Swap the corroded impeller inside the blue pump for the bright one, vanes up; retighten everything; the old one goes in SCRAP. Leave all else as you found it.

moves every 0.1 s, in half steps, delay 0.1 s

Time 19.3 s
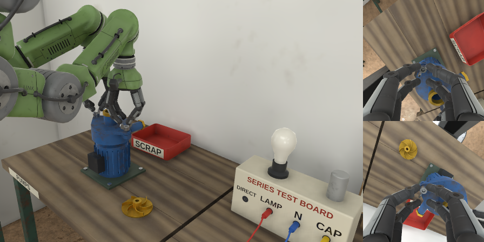C523 R462588466500600500404500528010t519487647i518513646m482513647r482487647e437549397 L436588490500600500598500519010t518513647i518487646m482487646r482513647e373549452

R497528499500564500500 L498528496500562500500
R499524498500532500500 L498524496500532500500
hold
R499500498
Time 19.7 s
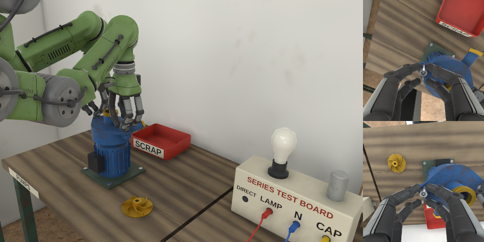C523 R462592466500600500428500569010t519487647i518513646m482513647r482487647e437551397 L435592490499600500596501472010t518513647i518487646m482487646r482513647e373551451

R497500497500500500500 L497498499
Le503524503
hold
Le503520503
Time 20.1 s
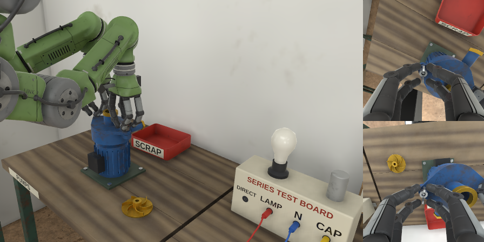C523 R462592466500600500429500571010t519487647i518513646m482513647r482487647e437551397 L436592490499600500596501470010t518513647i518487646m482487647r482513647e373551451

L500500500500502500500
hold
hold
R499498498500454500500t500502500i500498500m500498500r500502500 L497498497502454499500t500498500i500502500m500502500r500498500e500502500
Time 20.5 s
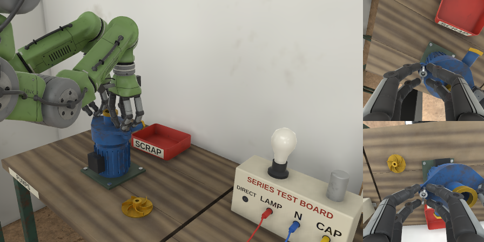C523 R462592466500600500429500570010t519487647i518513646m482513647r482487647e437551397 L436592490500600500595500470010t518513647i518487646m482487646r482513647e373553452

R499498498500408500500t500505498i500493497m500493497r500507497 L497498497502408499500t500495498i500507497m500507497r500493497
R499498498500386500500t500512495i500482492m500483492r500518492 L498498496500384500500t500499500i500502500m500502500r500498500
R499498498500384500500t500517491i500473486m500475487r500526486 L499500498499382498500t500495498i500506498m500508497r500494498
R499498498502382499500t500512494i500479489m500481490r500521489e499490498 L499498498499382498500t500490496i500512495m500514494r500488495e497490499
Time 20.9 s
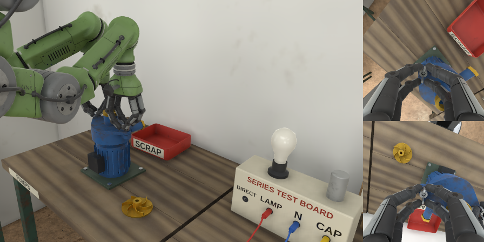C523 R462592466500600500404500527001t519492645i518509645m482507644r482491645e436548396 L435592490500600500598500520004t518511646i518491645m482489646r482509645e373551451

R499496498502382499500t500505498i500489495m500491496r500512495 L499498498500382500500t500487494i500516492m500519491r500484492
R499496498500384500500i500490496r500511495e501502502 L499496498500384500500t500491496i500511495m500514494r500489495
R500496500500382500500i500491496m500492497e503508505 L499496498502382499500t500494497i500508496m500510495r500493496
R500496500500382500500t500504498i500491496m500492497r500510495e502510504 L499496498502382499500t500496498i500505498m500507497r500496498e499488498
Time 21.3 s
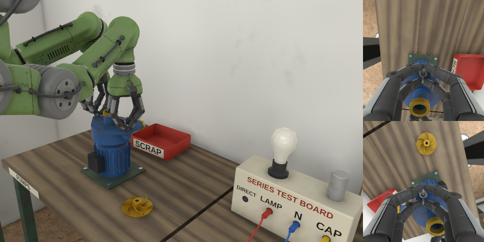C523 R462592466500600500415500448000t519493645i518508645m482507644r482491645e436547396 L435592490500600500551500586000t518509645i518494645m482491645r482506644e372548451

R499498498502382499500i500492496m500493497r500509496 L499496498500382500500t500497499i500503499m500505498r500497499e503498501
R497498499500382500500t500503499i500493497m500494497r500508497e500498500 L499496498499384498500t500498499i500502499m500504498r500498499e503504503
R497498499500382500500t500502499i500494497r500507497 L500498500500384500500t500497499
R497498499500382500500m500495498e501498502 L499498498500382500500t500497499i500502499r500498499e503496501
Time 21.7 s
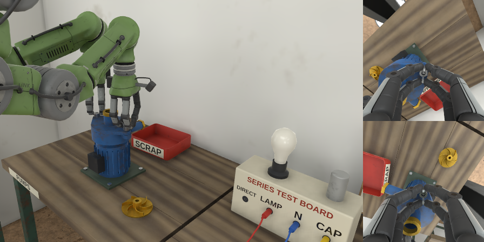C523 R462592466500600500481500402000t519492645i518509645m482507644r482491645e436547396 L435592490500600500472500596001t518510646i518493645m482490646r482507645e371547451

R499498498500382500500i500495498m500496498r500505497e501500502 L499496498500382500500t500498499i500501499m500503499r500499499e503498501
R499498498500382500500t500501499i500498499m500499499r500502499e501504502 L499498498499382498500t500499500i500501500m500501500r500499500e503502501
R497494499500394500500t500499500i500501500m500501500r500499500 L500494500500392500500t500501500i500499500m500499500r500501500e503502501
R497480499500448500500e501492502 L499482498500446500500m500499500
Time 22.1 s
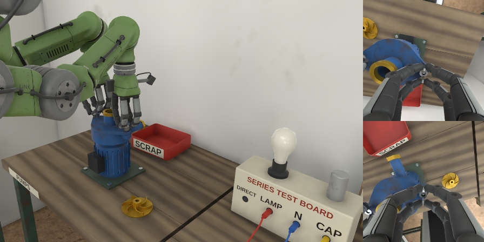C523 R463592466500600500551500414001t519492645i518509645m482507644r482490645e436547396 L435592490500600500415500553002t518510646i518493645m482490646r482508645e371546451

R498468496500512500500e503496505 L499468498500512500500i500499500
R499474498500568500500 L498476496500570500500
R499488498500602500500t500498500i500501500m500502500r500499500 L499488498500602500500i500498501r500502501
R499498498500618500500t500497501i500502501m500503501r500499501 L497500499500618500500t500501500i500497501m500499500r500503501
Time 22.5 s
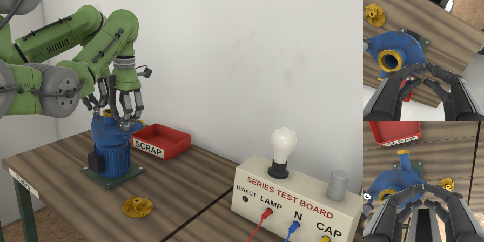C523 R462588466500600500563500422003t519491645i518510645m482508644r482489645e437546397 L436588490500600500408500540004t518511646i518492645m482489646r482508645e372546451

R499500498500620500500m500504502r500498501e502510504 L498500501500620500500i500496501r500504501e503510503
R499500498500620500500t500498502i500502501e501502502 L497500499501620502500m500499501r500503501e500502500
R499500498500620500500t500498501m500502501e499496498 L499498498501620502500i500498501m500499501
R498500496500620500500 L498498496500620500500e500500500
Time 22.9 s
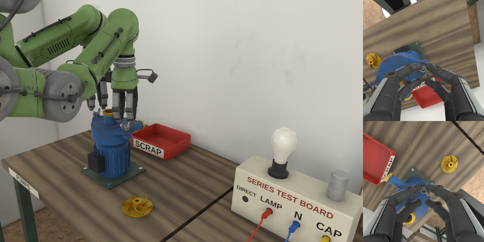C523 R462587466500600500494500400007t519489646i518512646m482511646r482488646e437549397 L436588491500600500459500591007t518512646i518489646m482488646r482511646e373548452

R497498499500620500500e500496500 L499498498500620500500
R498498501500620500500 L497498499500620500500e499494498
R497500499500620500500e501498502 L499500498500620500500e500498500
R499498498500620500500e500498500 L499500498500620500500e499498498
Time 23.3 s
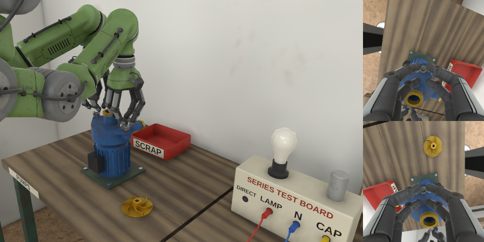C523 R462588466500600500415500447009t519487646i518513646m482512646r482488646e437549397 L436588490500600500551500586009t518512646i518487647m482487647r482512646e373548452

R498500496500620500500e500498500 L499498498500620500500e500500500
R499500498500620500500e500498500 L497498499500620500500
R499502498500616500500e501498502 L499502498500616500500e503510501
R499514498500592500500e500506500 L499516498502592499500e503504501
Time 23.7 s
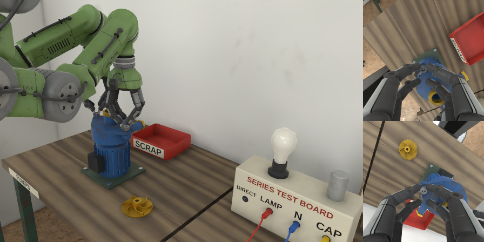C523 R462588466500600500402500518009t519487646i518513646m482512646r482488646e437549397 L436588490500600500596500529009t518512646i518487647m482487647r482512646e373548452

R499528498500556500500t500502500i500498500m500499500r500501500 L499528498500556500500t500499500i500502500m500502500r500499500
R497524499500486500500t500505498i500493497m500493497r500507497 L497524499500486500500t500496499i500507497m500507497r500494498
R499510498500424500500t500502500i500499500m500499500r500501500 L499508498501424497500t500499501i500501500m500502500r500499501e500508500
R499500498500390500500t500505498i500491497m500492497r500508497e501490497 L499500498502390499500t500496498i500507497m500508497r500494497e497500499
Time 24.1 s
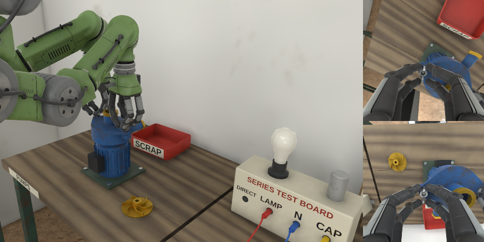C523 R462592466500600500421500561006t519489646i518511646m482511646r482489646e437551397 L436592490500600500598500482006t518511646i518490646m482488647r482511646e373550451

R499498498500382500500t500511495i500483492m500485493r500517492 L499500498500382500500t500492496i500512495m500514494r500488495
R499498498500382500500t500513493i500478489m500481490r500522489 L499500498500382500500m500515493r500488494
R499498498500384500500t500496502i500503501m500505502r500497501 L499498498500382500500t500494497i500508496m500511495r500493497
R499498498503384501500t500495503i500504502m500506503r500496502e499494498 L499498498502382499500t500495498i500507497m500510496r500495498e497486499
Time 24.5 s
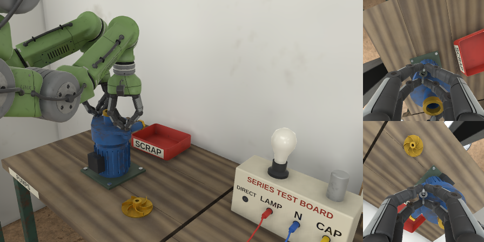C523 R462592466500600500401500486000t519493644i518508645m482507644r482492645e436548396 L435592490500600500581500558000t518509645i518493645m482491646r482506644e372548451

R499498498502382499500t500494503i500504502m500506503r500496502e500506500 L499498498502382499500m500509496e500500500
R499500498500382500500t500498501i500502501m500503501e501506502 L499496498500384500500
R499498498500382500500m500499500r500500501e501498502 L500498500499384498500t500495498e501498502
R499498498500382500500t500501499e501500502 L500498500499382498500i500506498m500508497e501506502
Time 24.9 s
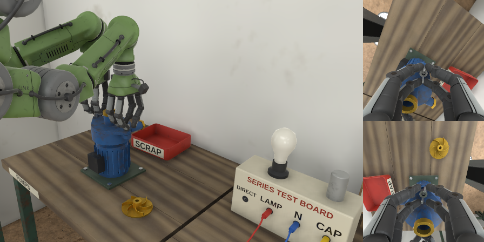C523 R462592466500600500443500418009t519488647i518513647m482512647r482487647e436547396 L435592490500600500512500599000t518510645i518494645m482491646r482507645e371546451

R499500498500382500500i500498500r500502500 L499498498502382499500t500496498i500505498r500495498e503508501
R499500498500382500500i500497500r500504499e500498500 L500498500500382500500m500507497r500496498e503498501
R499500498500382500500t500498500i500498499m500502500r500502498e500504500 L500498500500382500500t500497499i500503499m500505498r500497499e501494502
R499500498502382499500r500502498e500508500 L499498498500382500500t500499500i500501500m500502500r500499500e501500502
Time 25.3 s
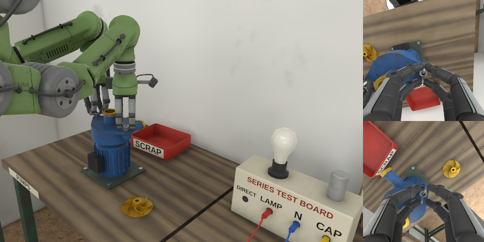C523 R462592466500600500512500401010t519489646i518515648m482511647r482485648e436546396 L435592490500600501444499583000t518510645i518493645m482491646r482507645e371546451

R499498498502390499500t500499500r500502498e500498500 L500498500500390500500t500501500i500499500m500499500r500501500e503500501
R499498498500428500500r500503498 L500498500500428500500i500499500
Ri500498498
Rr500504498
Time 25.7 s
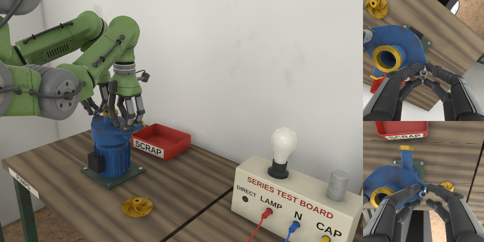C523 R462592466500600500580500441011t519487647i518514647m482513647r482485647e436546396 L436592490500600500401500516003t519512646i518493645m482489646r482508645e372546451

hold
Ri500498499r500504499
Lt500498499
Ri500497500
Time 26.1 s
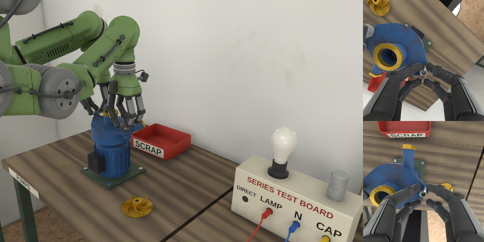C523 R462592466500600500581500442011t519487647i518514646m482513647r482486646e436546396 L436592490500600500401500514004t519512646i518492645m482488646r482508645e372546451

R499496498r500504499 Lm500501499
Lt500497499
R499498498500498500500r500504499
Ri500498499 Lm500502499
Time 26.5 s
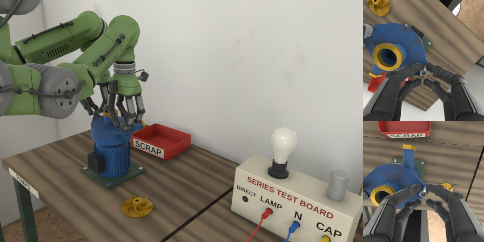C523 R462592466500600500581500442010t519487647i518513647m482513647r482487647e436546396 L436592490500600500401500514004t519512646i518492645m482488646r482508645e372546451

hold
hold
hold
R499482498500520500500e501502502 L498482496502518499500
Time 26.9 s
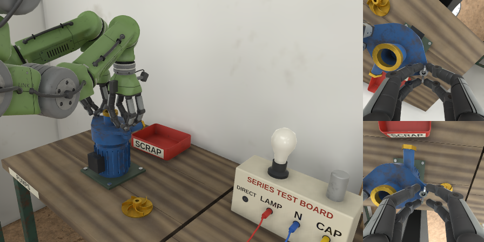C523 R462592466500600500582500442009t519487647i518513647m482513647r482487647e436546396 L436592490500600500401500514003t519511646i518492645m482489646r482508645e372546451

R499468498502542499500e502500504 L498468496500540500500t500497499
R499472498502574499500i500500499 L499472498500574500500m500501500
R498490496500602500500i500501500r500499500 L499488498500602500500t500501500i500498500m500499501r500502500
R499500498498618501500i500502501r500497501 L499500498500616500500t500503501i500497501m500498501r500503501
